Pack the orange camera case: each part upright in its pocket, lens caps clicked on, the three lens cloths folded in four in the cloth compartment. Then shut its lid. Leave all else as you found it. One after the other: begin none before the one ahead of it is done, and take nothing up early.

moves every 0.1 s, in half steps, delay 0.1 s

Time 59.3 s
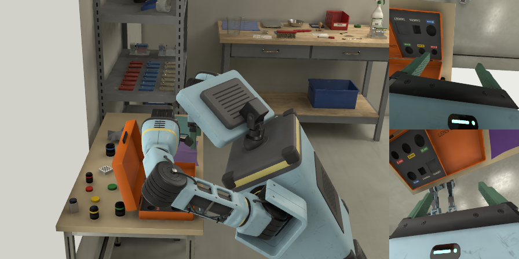C525 R507714686499600500516500599110e545681750 L481717614500600500484500401110e486675537

hold
B500499500
B501496501
B502492502
B502488504
B503484505
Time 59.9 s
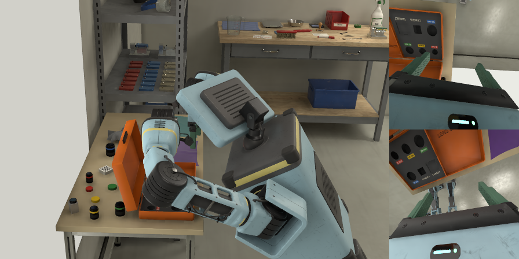C525 R507714687499600500516500599110e544681751 L481717615500600500484500401110e487675539

B504481506
B504477506
B505474507
B505471508
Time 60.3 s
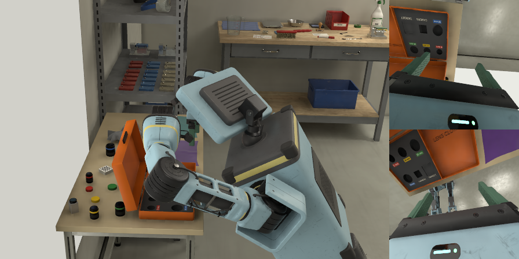C525 R506714693499600500515500599110e542681759 L480717620500600500485500401110e488675545

B506469509
B506467510
B507465511
B507464511
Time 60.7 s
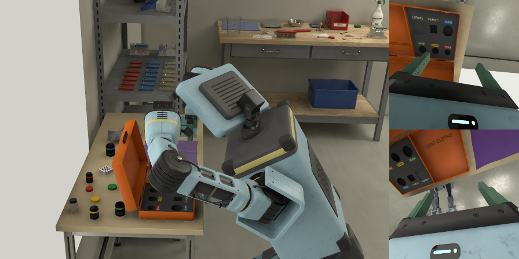C525 R503714705499600500512500599110e538681771 L480717632500600500488500401110e489675556

B508462511
B508461511
B508461511
B507462511
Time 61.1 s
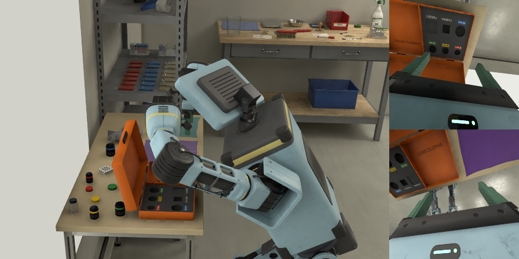C525 R499714719499600500509500600110e532681785 L479717645500600500491500400110e491675569

B507462511
B507463511
B507465510
B507466510
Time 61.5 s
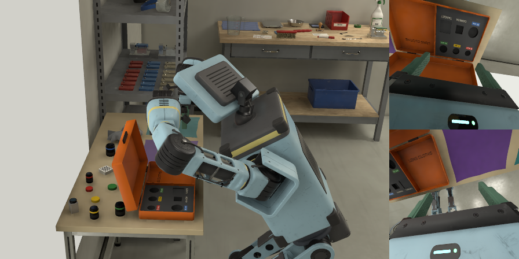C525 R495714733499600500505500600110e526681800 L477717658500600500495500400110e492675583

B506468509
B505471509
B505474508
B505477507
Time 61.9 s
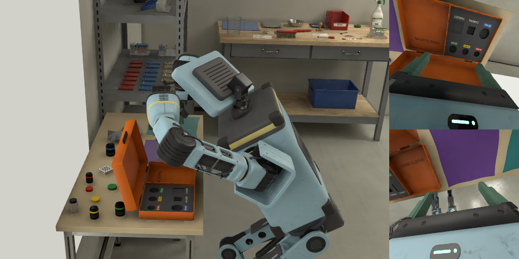C525 R491714745499600500502500600110e520681812 L475717669500600500498500400110e492675594

B504480506
B503484505
B502487504
B501491502
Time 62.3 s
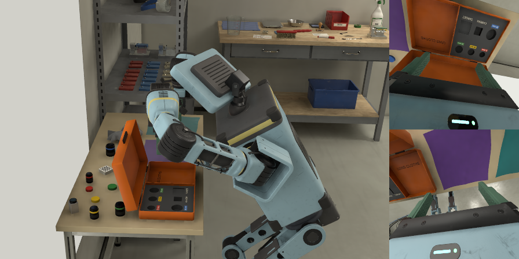C525 R489714752499600500501500600110e516681820 L474717676500600500499500400110e492675601

B501495501
hold
hold
hold
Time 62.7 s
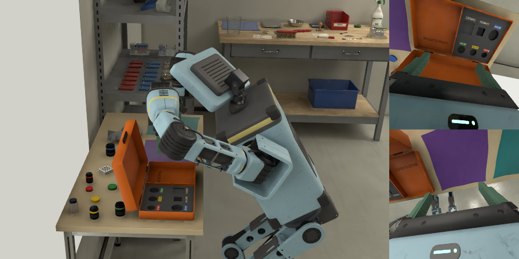C525 R488714754499600500500500600110e515681822 L474717678500600500500500400110e492675603

hold
hold
hold
hold
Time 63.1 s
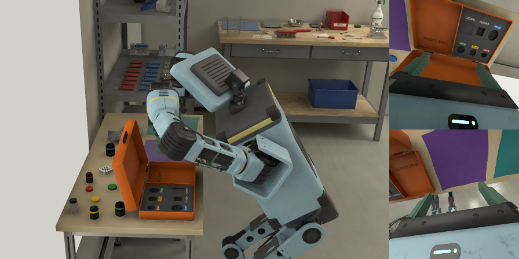C525 R488714753499600500500500600110e515681822 L474717678500600500500500400110e492675603

R489502502 L503502489
R474506503 L505504476
R452510505 L508508454
R432514507 L512512433499500503500
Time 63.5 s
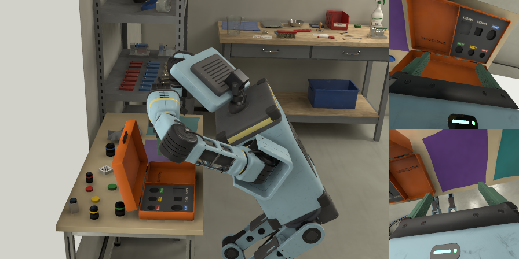C525 R484715754499600500500500600110e514682822 L475717675500600500500500400110e493675601

R419516508e473508481 L516516417e536518423
R408518509e468506477 L518518408501500502500e547522415
R406518509e466506473 L519516406501500502500
R406520509e463506468 L517516407499500503500
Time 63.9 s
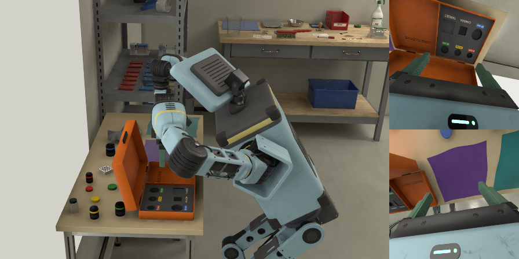C525 R466718755500600500500500600110e508684818 L478720656498600501500501400110e501680585

R404522505 L517518407
R403522501 L517518407498500501500
R405522495 L517516407
R404524491 L519516406499500503500
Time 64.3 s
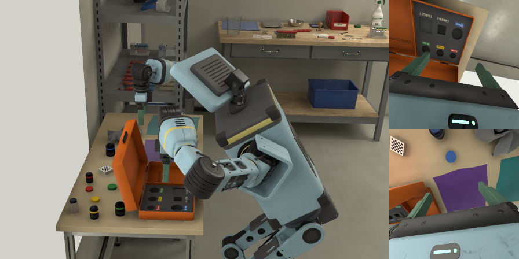C525 R446722756500600500500500600110e500686810 L482724636496600500500500400110e513688569

R406526490 L519518406e582536443
R408524489501498502500 L517518407499500503500
R413522490 L517516407
R423522491 L518516408
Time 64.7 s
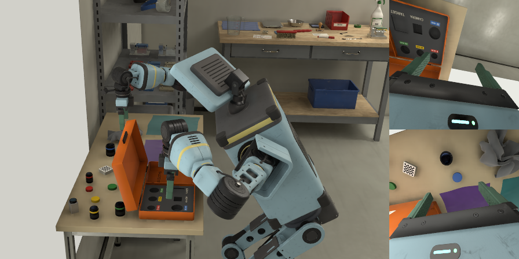C525 R426728753501600500499500600110e490689797 L486728616494600500500500400110e531696557

R445514493 L518518408499498503500
R465508495 L518518408
R483502498 L518514416499500503500
R495500499501500502500 L516512424
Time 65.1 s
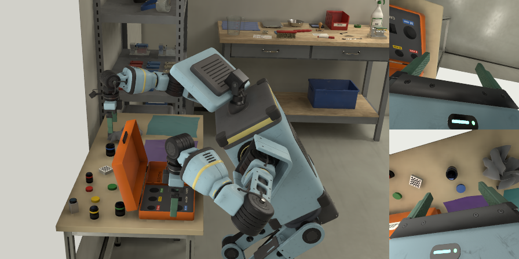C525 R416730752501600500499500600110e484691785 L490731596492600500500500400110e548705551

L510510446
R500500500 L507506468
L503504485
hold
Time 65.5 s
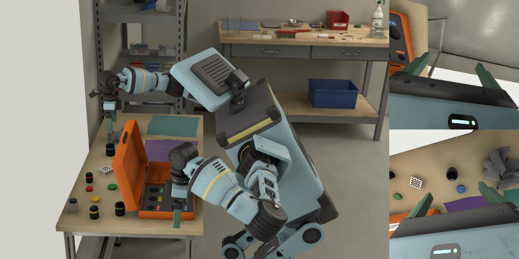C525 R415730751500600500499500600110e484691784 L493733586492600500500500400110e558710550

hold
hold
R500506500500500500497
R497514499
R495528499
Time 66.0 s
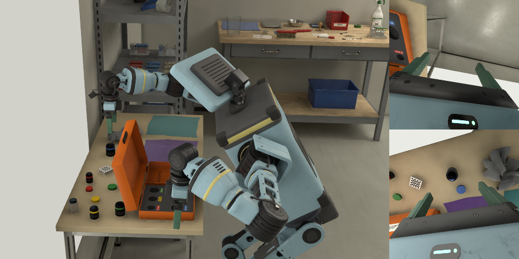C525 R415731751500600500499500600107e484691784 L493733585492600500500500400110e559710550

R492538498500500500476 L500500500501500502500
R492550498
R490554499500500500480e497520499
R490552499
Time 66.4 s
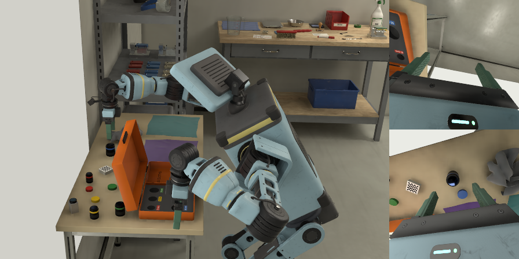C525 R414739751500600500500500600083e483695784 L493733585491600500500500400110e559710550

R492542498500500500497
R494532497
R496518498
R499508498
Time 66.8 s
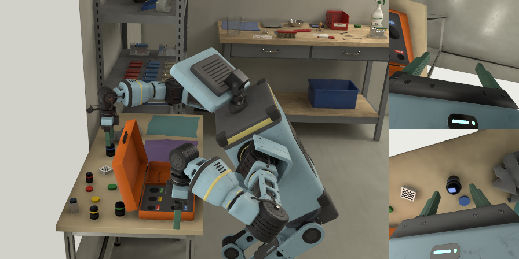C525 R412749751500600500500500600070e482699783 L493733585491600500500500400110e559710550

hold
hold
hold
R500504500
R500510500500500500495
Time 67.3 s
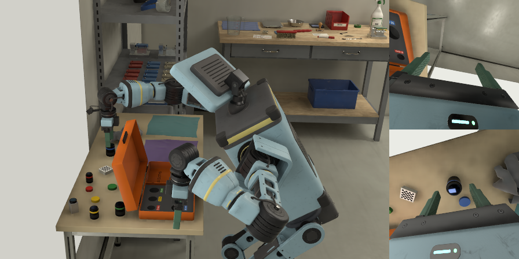C525 R412749750500600500500500600070e481700783 L493733585491600500500500400110e559710550

R500518500
R500524500500500500496
R502526499
R502526499
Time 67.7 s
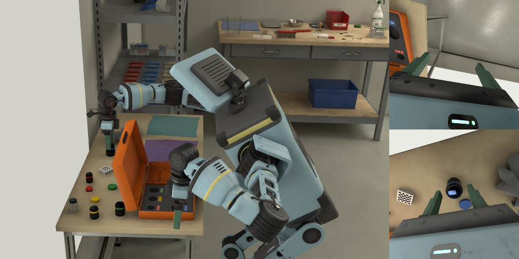C525 R412753750500600500500500600061e481701783 L493733585491600500500500400110e559710550

R500520500
R500514500
hold
hold
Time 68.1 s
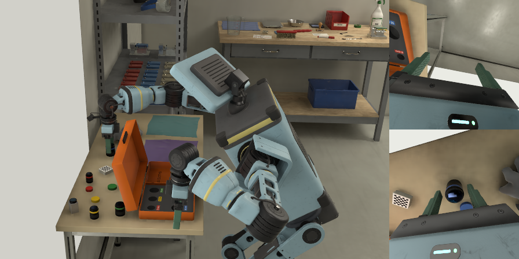C525 R412757750500600500500500600061e481703784 L493733585491600500500500400110e559710550

hold
R498500501500500500495
hold
R500500500500500500495
hold
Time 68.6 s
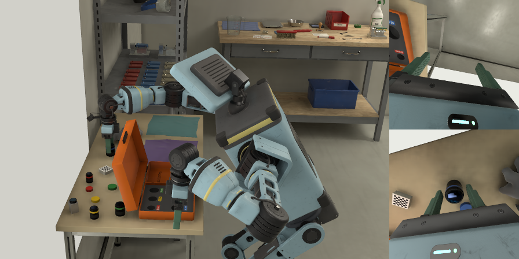C525 R412757750500600500500500600056e481704784 L493733585491600500500500400110e559710550

R500498500500500500495
hold
R500500500500500500495
hold
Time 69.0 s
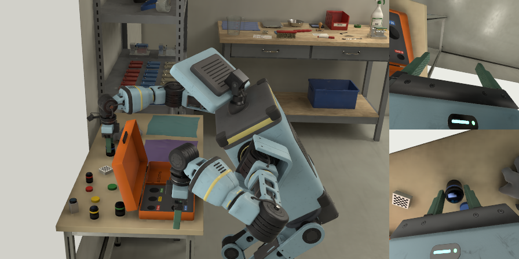C525 R412757750500600500500500600046e481704784 L493733585491600500500500400110e559710550

R500500500500500500495
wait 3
R500500500500500500505
hold
hold
R500492500
R500482500
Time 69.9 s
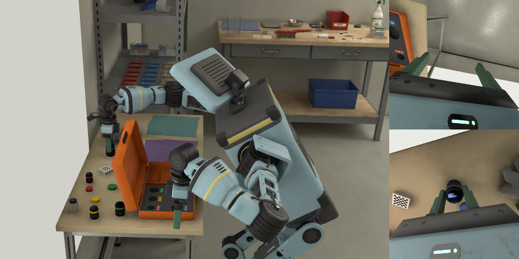C525 R412757750500600500500500600040e481704784 L493733585491600500500500400110e559710550

R500462500
R504448500
R522440499
R546444499
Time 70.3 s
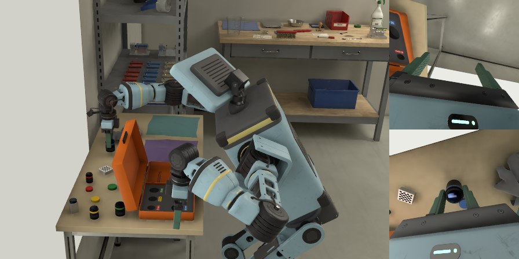C525 R412750750500600500500500600040e482700784 L493733585491600500500500400110e559710550

R573464502
R593484501e542482580
R600496502e544486576
R604498500
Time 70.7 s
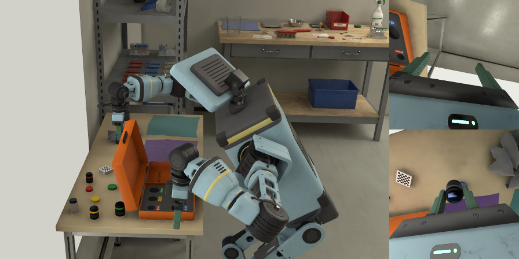C525 R426742751499600501500499600040e488695797 L493733585491600500500500400110e559710550

R605498497498500497500 L500500500
R604498495
R601500490
R603502482e531496533
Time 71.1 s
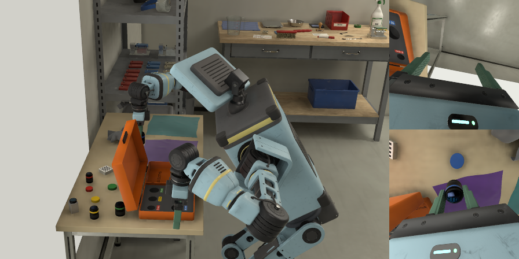C525 R448742751499600500499500600040e497694810 L493733586491600500500500400110e559710550

R601502471e526488524
R599502463
R591504454
R585506448
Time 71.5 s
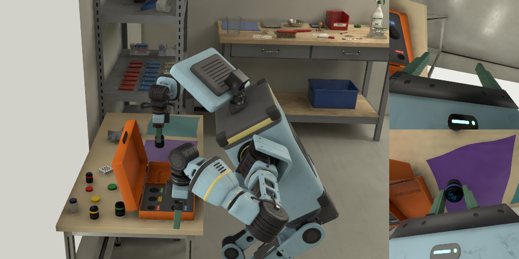C525 R469742746499600500499500600040e502693816 L493733586491600500500500400110e559710550

R579506445
R571506447e480480470
R551504461
R533502476
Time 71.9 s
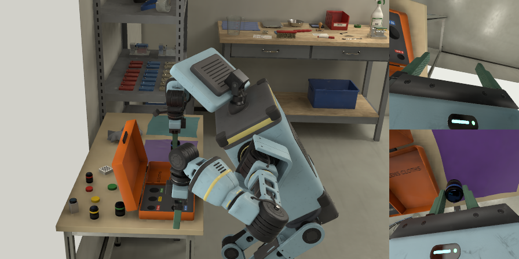C525 R486744735499600501500499600040e499690811 L493733586491600500500500400110e559710550

R515500489
hold
hold
R500500500
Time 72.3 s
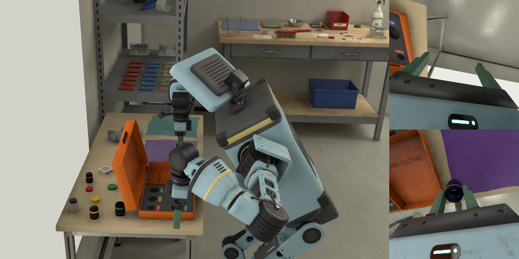C525 R491744732500600500500500600040e497689809 L493733586491600500500500400110e559710550

hold
B500502500
B500505500
B500509500
B500512500
B500515500
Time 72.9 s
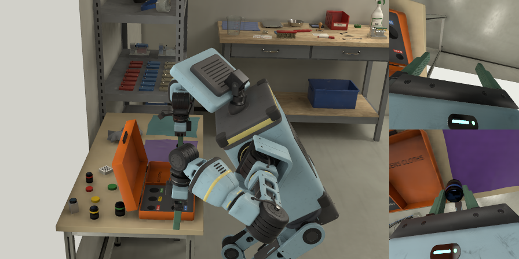C525 R491744730500600500499500600040e498689807 L493733584491600500500500400110e559710548

B500518500
B500522500
B500525500
B500527499
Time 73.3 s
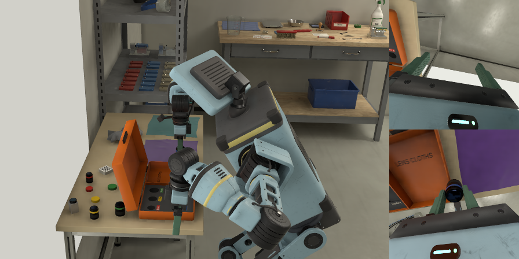C525 R491744723500600500499500600040e498689799 L493733576491600500500500400110e559710540

B500529499
B500531500
B500533500
B500536500
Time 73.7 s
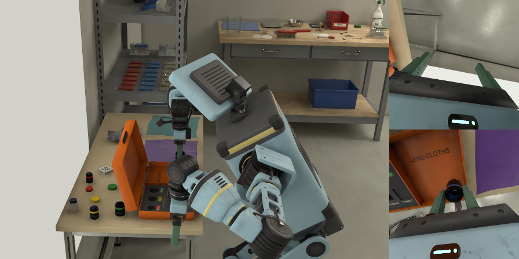C525 R491744710500600500500500600040e498689787 L492733564491600500500500400110e559710528

B500537500
B500538500
B500539499
B500539499
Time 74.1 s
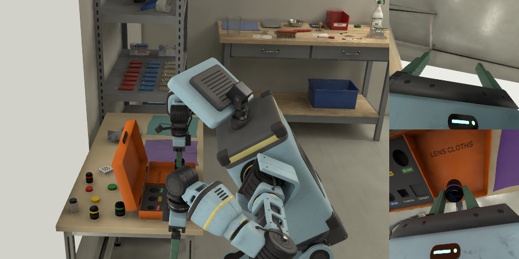C525 R491744694500600500500500600040e498689771 L492733548491600500500500400110e559710512

B500539500
B500539500
B500539500
B500539500
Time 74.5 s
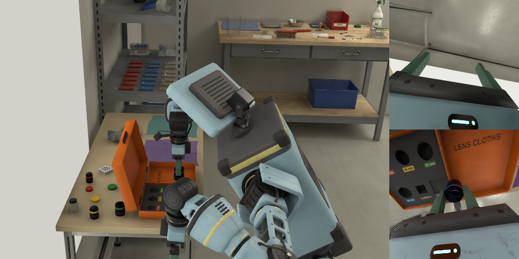C525 R491744680500600500500500600040e498689754 L492733533491600500500500400110e559710495

B500538500
B500535499
B500533499
B500532500
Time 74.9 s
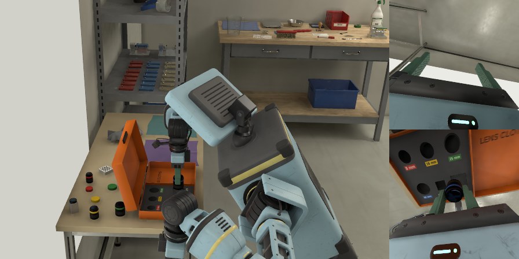C525 R491744663500600500500500600040e498689738 L492733516491600500500500400110e558710479

B500530500
B500528500
B500524500
B500522500
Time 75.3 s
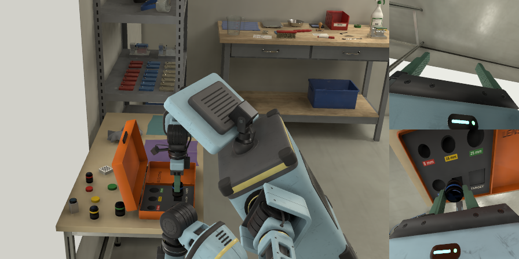C525 R491744648500600500500500600040e498689725 L492733502491600500500500400110e558710466

B500519500
B500515500
B500512500
B500509500
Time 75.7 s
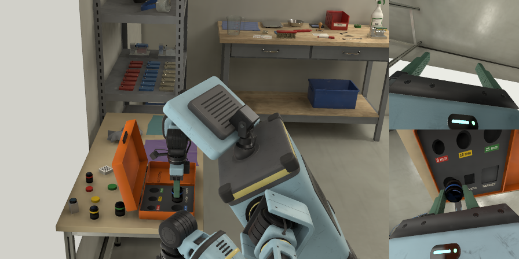C525 R491744640500600500500500600040e498689717 L492733493491600500500500400110e558710458

B500505500
hold
hold
hold
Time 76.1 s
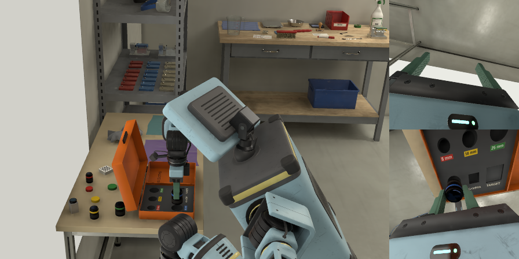C525 R491744637500600500500500600040e498689714 L492733491491600500500500400110e558710455

hold
hold
hold
hold
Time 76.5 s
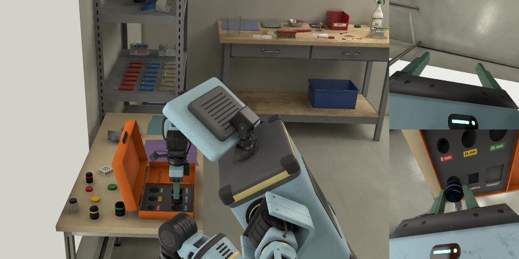C525 R491744638500600500500500600040e498689715 L492733491491600500500500400110e558710455

R500502500
R500504500
R502510499
R502514499
R502516499
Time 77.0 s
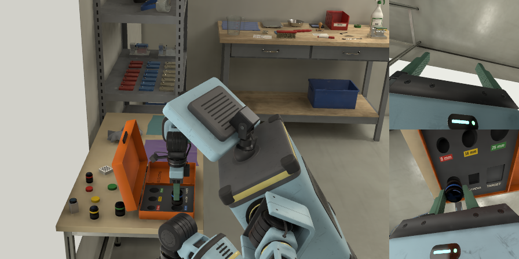C525 R491746638500600500500500600040e498689715 L492733491491600500500500400110e558710455

R501514497
R501510497
R502508499
hold
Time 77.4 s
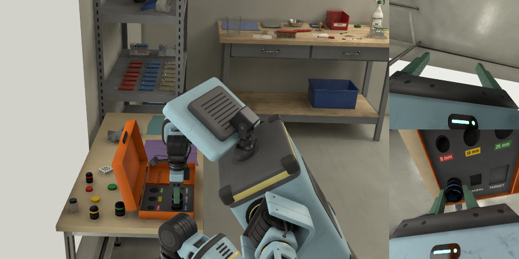C525 R491749637500600500500500600040e497691714 L492733491491600500500500400110e558710455

hold
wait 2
R498500501
R498504501
R501508502
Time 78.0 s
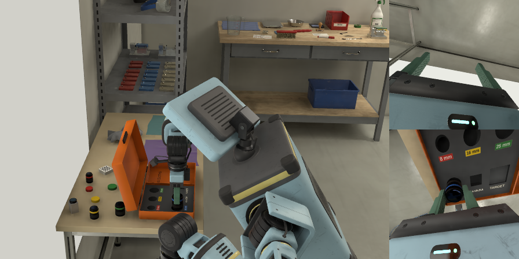C525 R491749637500600500500500600040e497692714 L492733491491600500500500400110e558710455

R501508502
R500508500
R500508500
R500510500
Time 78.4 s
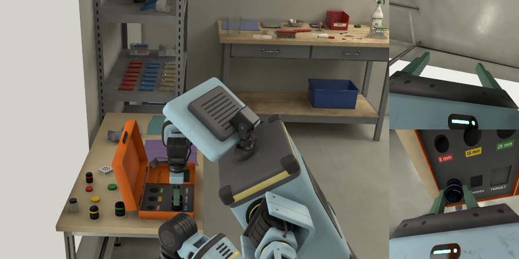C525 R491751638499600500500500600040e497693714 L492733491491600500500500400110e558710455

R500506500
R502502499
hold
hold
R501502502
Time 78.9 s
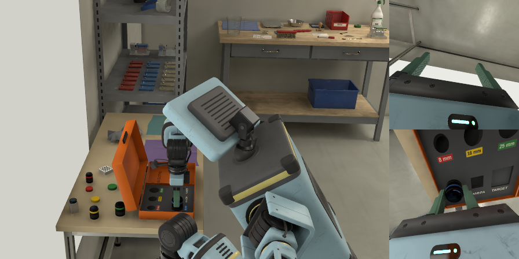C525 R491752638499600500500500600040e496693714 L492733491491600500500500400110e558710455

R501504502
R502506499
R502508499
R503510501
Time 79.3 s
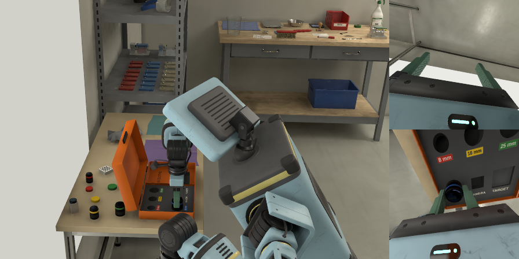C525 R491753637499600500500500600040e496694714 L492733491491600500500500400110e558710455

R501512502
R501510502
R503508501
R503508501
